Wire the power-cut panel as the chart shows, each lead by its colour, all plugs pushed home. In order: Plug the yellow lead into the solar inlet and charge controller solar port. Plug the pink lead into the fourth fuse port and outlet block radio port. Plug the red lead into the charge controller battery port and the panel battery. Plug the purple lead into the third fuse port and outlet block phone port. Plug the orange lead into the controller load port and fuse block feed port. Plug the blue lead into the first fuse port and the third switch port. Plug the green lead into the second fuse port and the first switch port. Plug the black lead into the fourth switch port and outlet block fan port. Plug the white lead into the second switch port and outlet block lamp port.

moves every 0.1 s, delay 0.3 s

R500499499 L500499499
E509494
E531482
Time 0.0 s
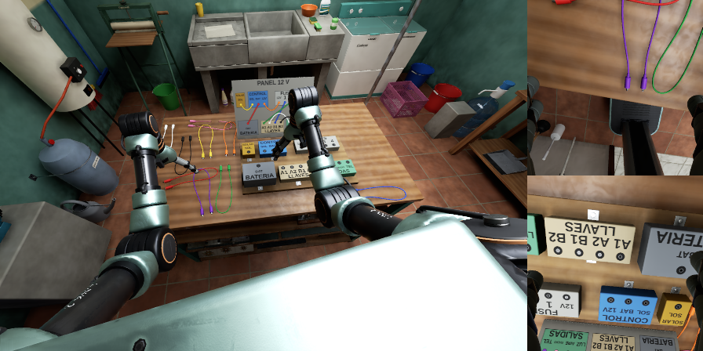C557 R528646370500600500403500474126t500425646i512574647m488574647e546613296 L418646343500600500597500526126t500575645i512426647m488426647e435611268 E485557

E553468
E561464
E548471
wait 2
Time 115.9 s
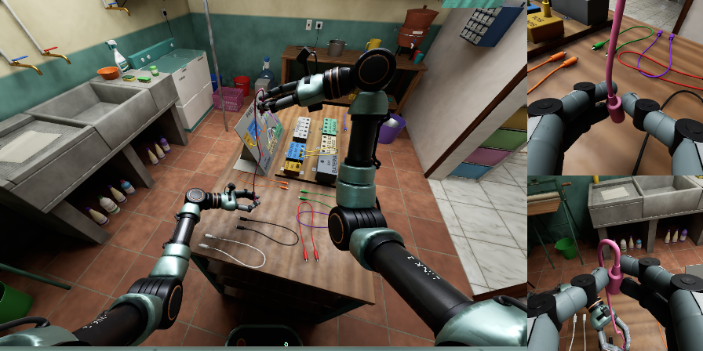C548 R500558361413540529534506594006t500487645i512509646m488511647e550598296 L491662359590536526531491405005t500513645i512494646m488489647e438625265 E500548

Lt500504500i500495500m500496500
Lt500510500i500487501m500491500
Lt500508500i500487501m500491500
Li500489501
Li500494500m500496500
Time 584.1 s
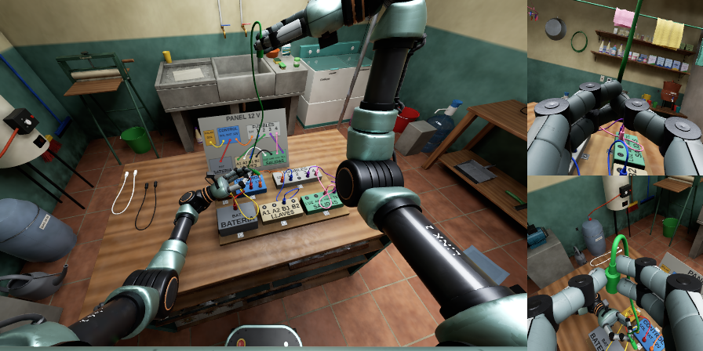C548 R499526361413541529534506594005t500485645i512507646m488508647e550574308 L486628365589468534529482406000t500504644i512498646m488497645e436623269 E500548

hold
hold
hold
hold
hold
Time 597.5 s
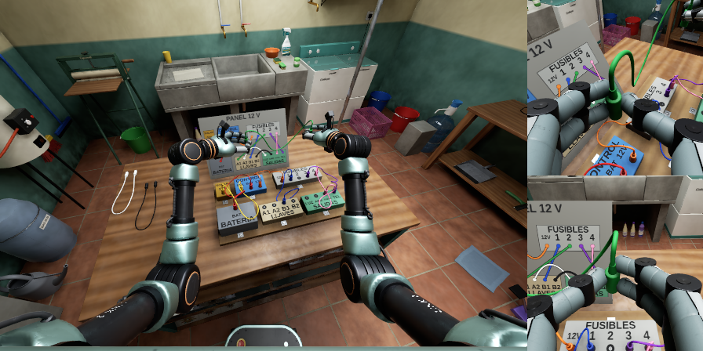C548 R545606398478540589597496526005t500485645i512507646m488508647e557619275 L483606384561538570573509432006t500512644i512489646m488488646e448621272 E500548

R496540499 L501525500
R495549498 L501530501
R496552497501499500500 L500532500
R497552496 L499532499
R499552495500500500500 L499533497
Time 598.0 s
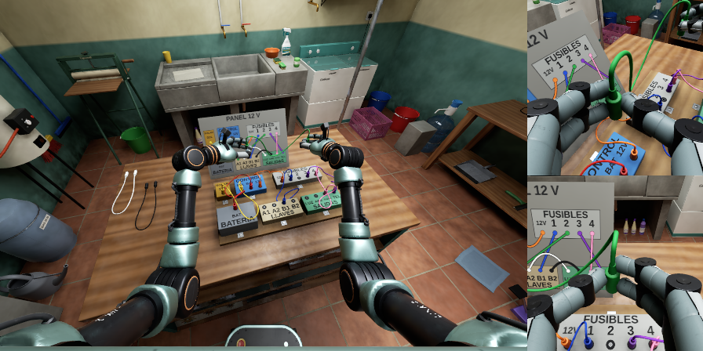C548 R543619399478540589596495526005t500485645i512507646m488508647e556621272 L484614384561538570573509432006t500512644i512489646m488488646e448622270 E500548

R499552494 L499531497500499500500
R500540495500501500500 L499524497
R501527496 L499516498i500515493m500514494
R501513497 L499508498
hold
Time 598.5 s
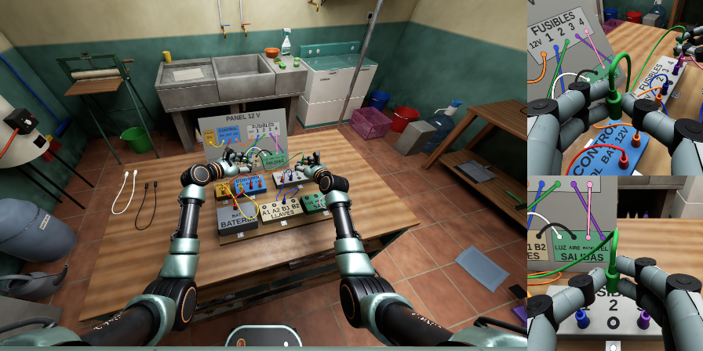C548 R542649397477540589596495527005t500485645i512507646m488508647e556625265 L483632384560537571573509433006t500512644i512489646m488488646e447625264 E500548

L500499498
hold
hold
hold
R500499500 L500498500
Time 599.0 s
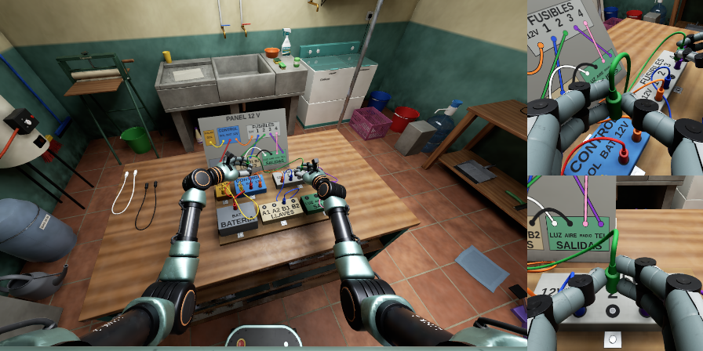C548 R543652396478540589596495526005t500485645i512507646m488508647e556625264 L483635384560538571573509433006t500512644i512489646m488488646e446626263 E500548

hold
R500499500
L500499499
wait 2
R500504498499500499500
R500510497
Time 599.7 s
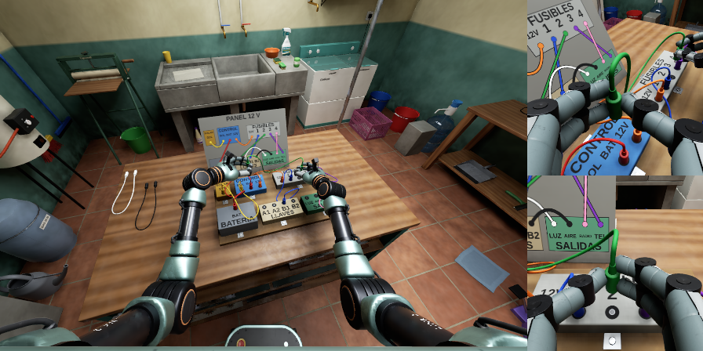C548 R543652397478540589596495526005t500485645i512507646m488508647e556625265 L483635384560538571573509433006t500512644i512489646m488488646e446625264 E500548

R499516497498500498500
R499519498
R499515498499500499500
R500510498
R500505498
hold
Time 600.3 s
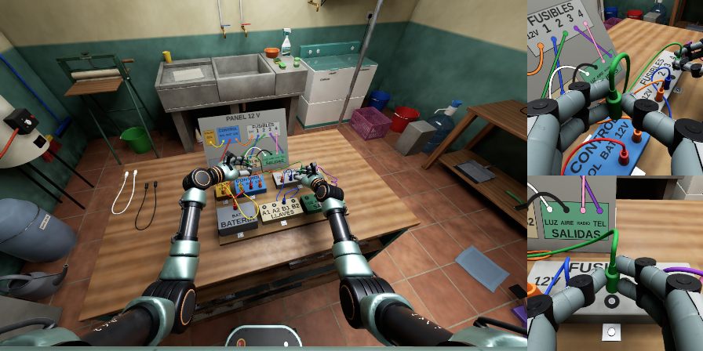C548 R543660396479543588596494527005t500485645i512507646m488508647e556625265 L483635384560538571573509433006t500512644i512489646m488488646e446625264 E500548

hold
hold
R500501499
R500503500
R500504500500499500500
R500504499 Lt500484493
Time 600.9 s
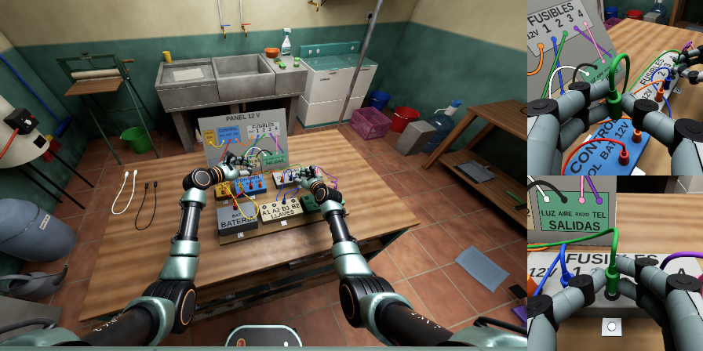C548 R543662396479543588596493527005t500485645i512507646m488508647e556625266 L483635384560538571573509433006t500512644i512489646m488488646e446625264 E500548

Rt500513494m500488495
R500499499t500515493i500488494m500487494
Rt500516493i500487494m500486494
hold
hold
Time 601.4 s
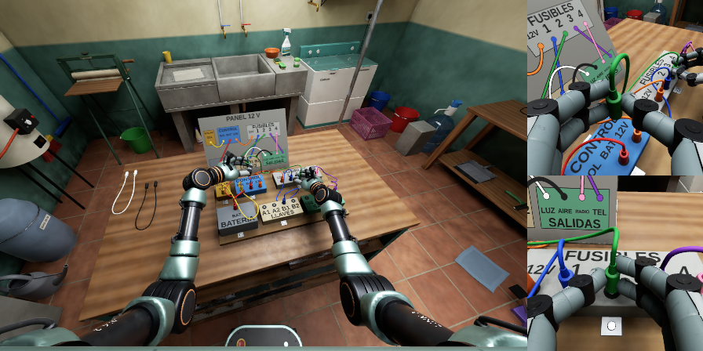C548 R543664396478543588596493527005t500485645i512507646m488508647e556624267 L483634384560538571573509433006t500512645i512489646m488488646e446625264 E500548

hold
hold
Rt500514494i500489495m500488494
R500501499t500512495i500490496m500489495
R500503498
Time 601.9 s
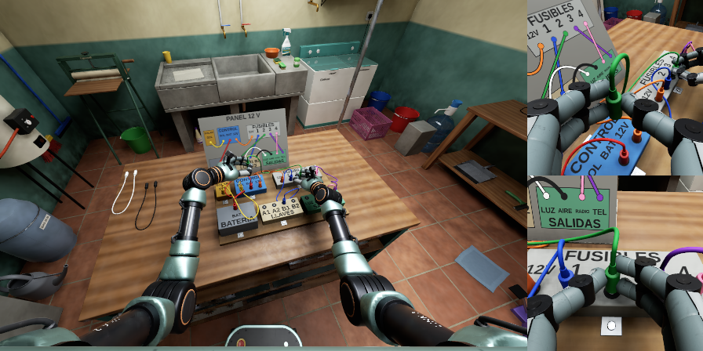C548 R543664396478543587596494528005t500485645i512507646m488508647e556624266 L483634384560538571573509433006t500512645i512489646m488488646e446625264 E500548

R500506498t500514494i500489495m500488495
R500508498t500516493i500487494m500486494
R500509498t500518492i500486493m500485493
R500510498
R499512498
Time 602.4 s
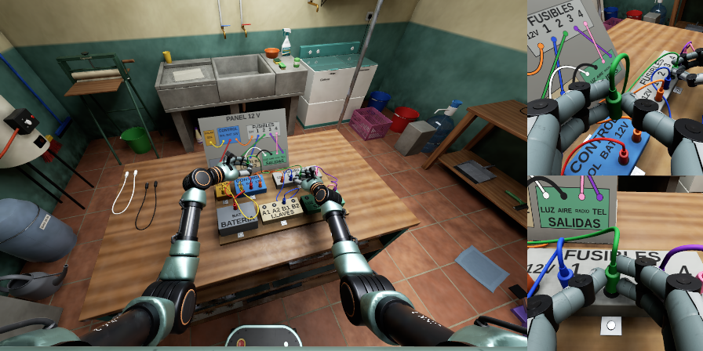C548 R543664397478543588596493527005t500485645i512507646m488508647e556624267 L483634384560538571573509433006t500512645i512489646m488488646e446625264 E500548

R499514497
R499515497
hold
R500511497498500500500
hold
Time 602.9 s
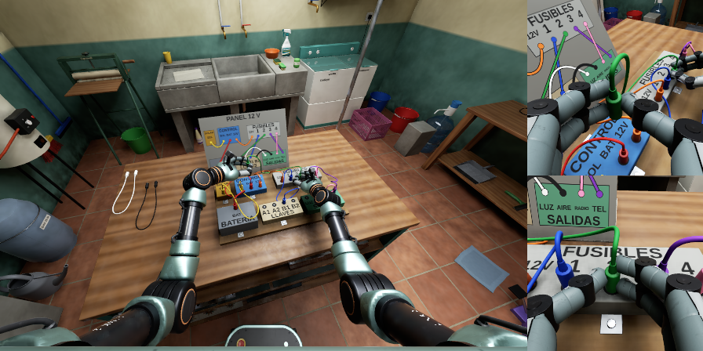C548 R543666397478542588596493527005t500485645i512507646m488508646e556624268 L483634385560537571573509433006t500512645i512489646m488488646e446625265 E500548

hold
R500505498499500500500t500517493i500487494m500486494
R500500498500500500500t500510496i500495497m500494497
R500499499t500500499i500506499m500506499
Rt500494501i500513500m500512500
Rt500493501i500513500m500513500
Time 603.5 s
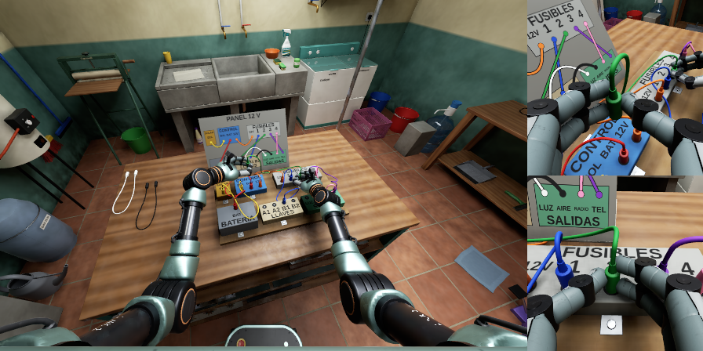C548 R543666397478541588596493527005t500485645i512507646m488508647e556624267 L483635385560538571573509433006t500512645i512489646m488488646e446625265 E500548

R501497496t500493501i500511501
R503490486t500497500i500505500m500504500
R505480475i500501500
R506465470501499500500t500501500
R507451469
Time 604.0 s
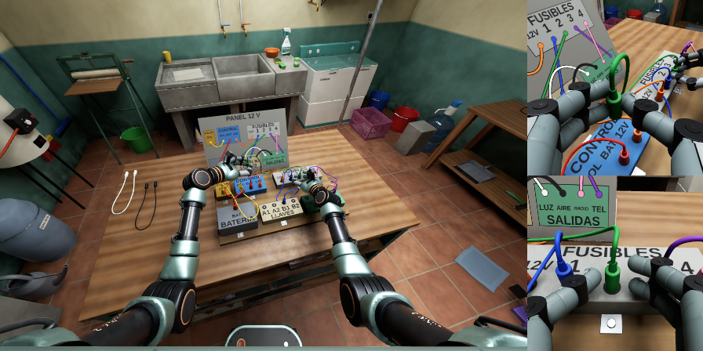C548 R543665394478542588596493527026t500478645i512521646m488521646e556626263 L483635384560538571573509433006t500512645i512489646m488488646e446625264 E500548

R513447474500499500500
R520449476499498500500t500497500i500504500m500503500
R527457471499495501500
R530466461498492501500
R524472451496488499500t500498500
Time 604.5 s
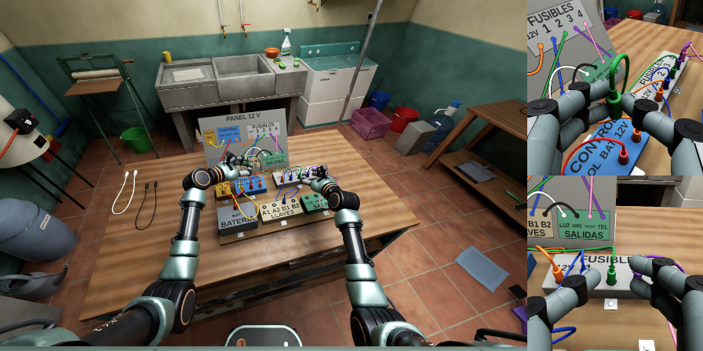C548 R549642380477542588596493528025t500478645i512521646m488521646e563630250 L483634384560537571573509433006t500512645i512489646m488488646e446625264 E500548

R512476445494485499500
R499481442492482499500
R490487444490481498500
R488491453491484498500
R490495467493489499500
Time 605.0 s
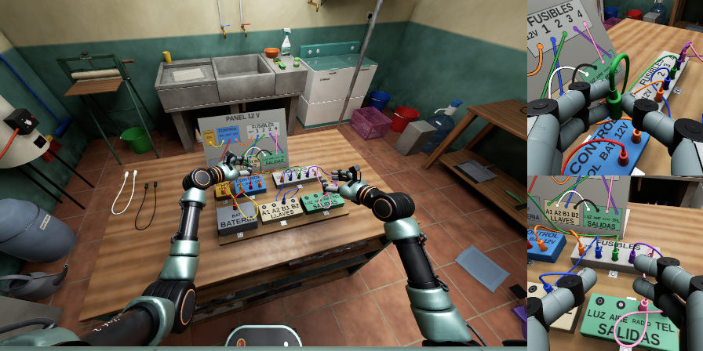C548 R558629357462548579589495546032t500475645i512524646m488524646e589626237 L483634384560538571573509433006t500512645i512489646m488488646e446625264 E500548

R494498484496494500500
R497498494
hold
hold
R500499499
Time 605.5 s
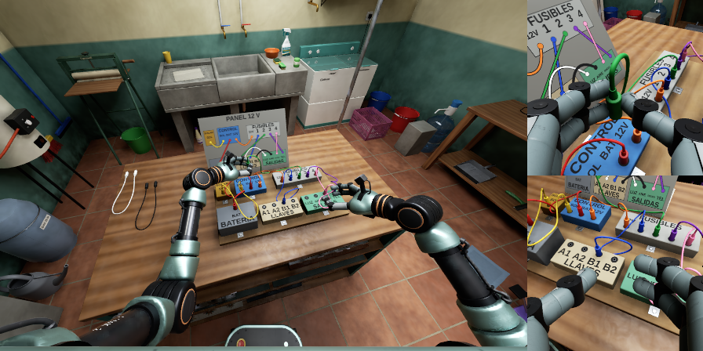C548 R553626339448558563577500563032t500475645i512524646m488524646e610613230 L483635384560538571573509433006t500512645i512489646m488488646e446625264 E500548

B500497502
B499491506
B498484511
B497477515
B496470518
B495464522
